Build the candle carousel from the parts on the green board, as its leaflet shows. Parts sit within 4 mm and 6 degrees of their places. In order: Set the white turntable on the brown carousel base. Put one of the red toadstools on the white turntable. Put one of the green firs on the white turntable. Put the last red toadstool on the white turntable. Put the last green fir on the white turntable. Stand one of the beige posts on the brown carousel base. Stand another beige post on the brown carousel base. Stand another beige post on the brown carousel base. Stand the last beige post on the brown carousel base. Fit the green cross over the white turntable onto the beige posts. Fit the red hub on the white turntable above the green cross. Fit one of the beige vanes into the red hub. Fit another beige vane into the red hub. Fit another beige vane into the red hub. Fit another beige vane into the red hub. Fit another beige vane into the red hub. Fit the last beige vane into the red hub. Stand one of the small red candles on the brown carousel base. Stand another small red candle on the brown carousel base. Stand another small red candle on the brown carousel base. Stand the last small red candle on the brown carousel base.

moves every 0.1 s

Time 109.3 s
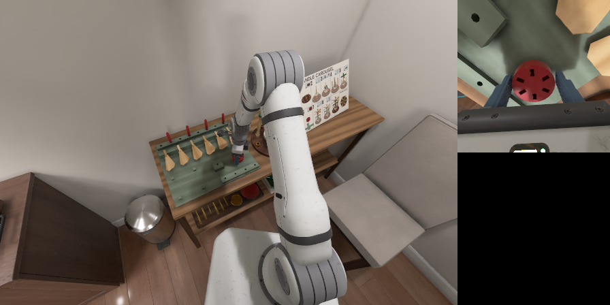C552 R512688387500600500518500598068e524552338

hold
hold
hold
R500500500500500500493
R500500500500500500504
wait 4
R502491501
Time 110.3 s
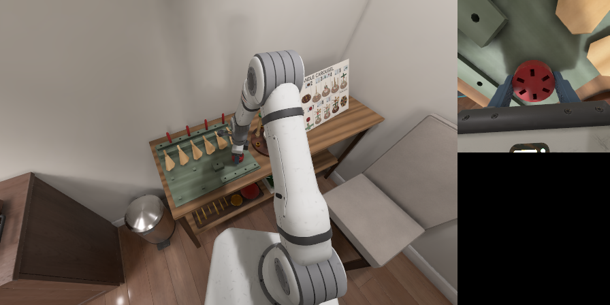C552 R512688387500600500518500598061e525552338

R506480504500501500500
R515467511500504500500
R524458519499506500500
R531453524499507500500
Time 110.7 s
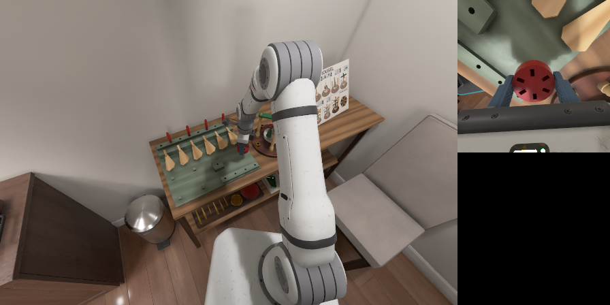C552 R519673393500600499524501597061e529546334

R534451526500507500500
R535451527500508499500
R535451526500508499500
R535451525499508500500
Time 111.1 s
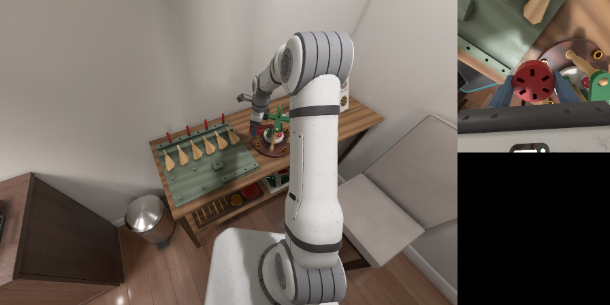C552 R534653404500600499535501594061e538540329

R535450524500508500500
R537452524500508500500
R539457523500507500500
R539467522500506500500
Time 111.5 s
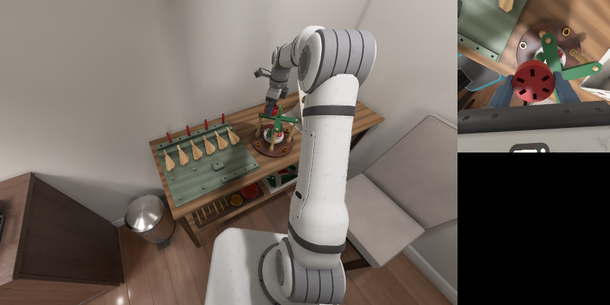C552 R550633414499600499545502589061e546539328

R535478520501505499500
R527489515501503499500
R518495509501502499500
R510501504
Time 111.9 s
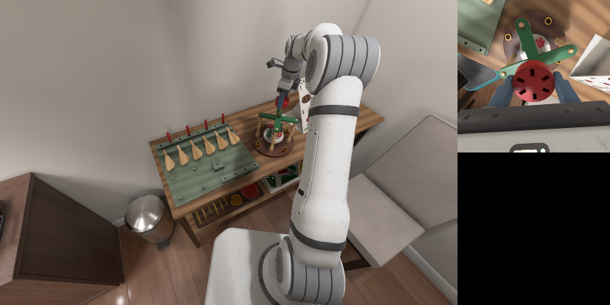C552 R560629419500600500549500587061e551542331

R504502502
R501502501
hold
hold
hold
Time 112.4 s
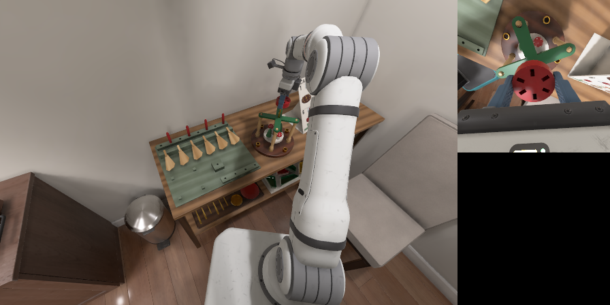C552 R561630420500600500549500587061e551543332

R500501499
R500503499
R500504500
R500505500
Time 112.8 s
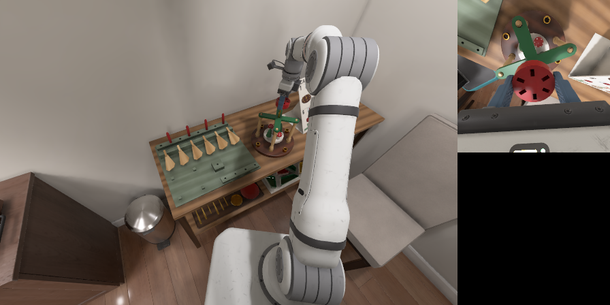C552 R561631420500600500549500587061e551543332

R500506500
R500506500
R500505500
R500505500
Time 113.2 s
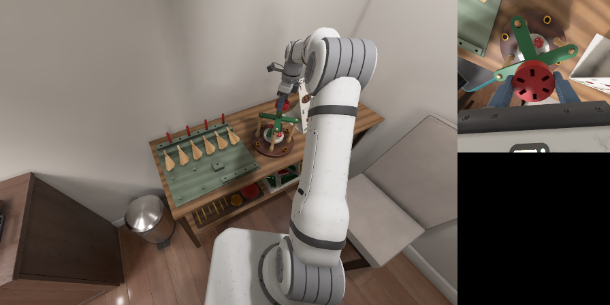C552 R561634420500600500549500587061e551544333

R500505499
R500505500
R500505500
R500505500
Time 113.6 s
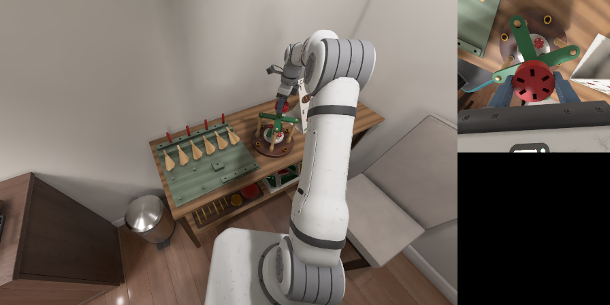C552 R561636420500600500549500587061e551545333

R500503500
hold
hold
R500501499500500500510
R500501499500500500507
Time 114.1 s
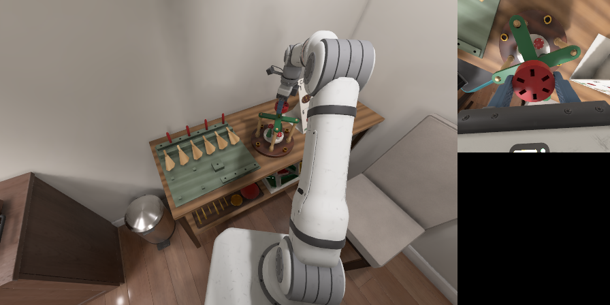C552 R561636420500600500549500587063e551545334

hold
hold
R500495500500500500512
R500487500
